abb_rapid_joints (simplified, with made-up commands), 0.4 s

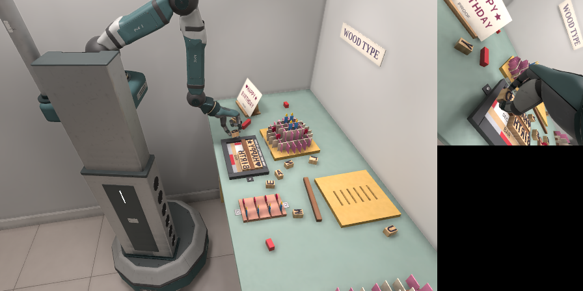R joints 83 56 129 -53 -21, 118 -450 65, -18 -24 -95, 40 -91 15, 15, tips 15 27 124, 15 68 125, 7 45 63. Torso joints 817. Base. Camera -833 -525 824, 74 12 -66, 11 -99 -5
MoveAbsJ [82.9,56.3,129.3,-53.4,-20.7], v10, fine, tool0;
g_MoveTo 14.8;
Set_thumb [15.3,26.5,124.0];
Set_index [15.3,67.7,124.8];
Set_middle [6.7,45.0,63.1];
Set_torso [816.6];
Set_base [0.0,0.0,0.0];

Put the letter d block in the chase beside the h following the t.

MoveAbsJ [89.7,58.6,127.4,-59.0,-20.5], v150, fine, tool0;
g_MoveTo 0.1;
Set_thumb [17.2,44.1,119.1];
Set_index [17.5,51.2,119.9];
Set_middle [6.7,45.0,63.0];
Set_base [-0.1,0.0,0.0];
